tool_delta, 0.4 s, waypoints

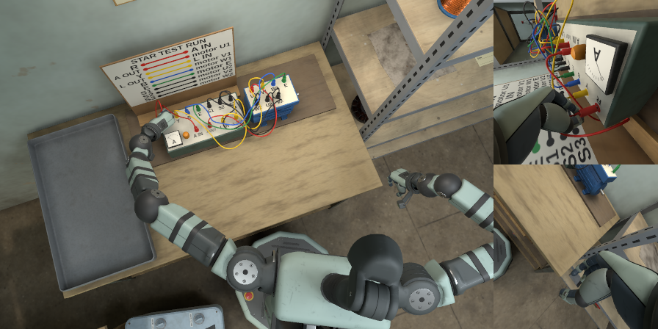R 497 1296 232, 13 94 -30, -40 33 86, 17, tips 13 18 104, 13 60 105, 5 36 63, -8 34 56. L -306 1321 507, -30 68 67, -91 2 -42, 0, tips 9 -38 103, 14 -44 105, 6 -38 52, -8 -36 46. Base. Camera 2268, 0 97 24, 100 0 0

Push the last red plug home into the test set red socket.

R500500500500499500501t500500500i500500500m501500500r500500500 L502501500500500500508t504515502i499488501m500501509r500500507 B500500500
